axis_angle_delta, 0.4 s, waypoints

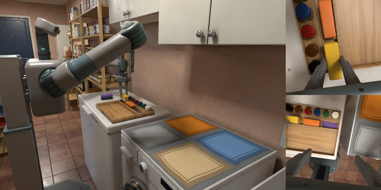R 513 -95 347, 0 0 -100, 0 -100 0, 128. L 612 192 91, 0 0 -100, -100 -1 0, 39. Base. Camera 11 -1176 505, 48 84 -27, 87 -50 0

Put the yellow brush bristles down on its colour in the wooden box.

right position: 0.0 0.0 0.0
left position: -0.1 0.0 -1.1; rotation: -0.41 0.91 -0.02 0.1; gripper: 3.7
base: 0.0 0.0 0.0
